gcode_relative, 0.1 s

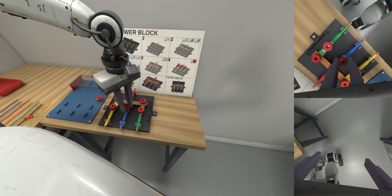R 331 -328 186, 0 0 -100, -36 -93 0, 128. L 338 218 59, 0 0 -100, -94 34 0, 24. Base. Camera 143 35 365, 63 30 -71, 43 -90 0

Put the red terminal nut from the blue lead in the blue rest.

T2 G91 G1 X0.3 Y-0.2 Z1.2 A0.0 B-0.1 C10.3 S0.0
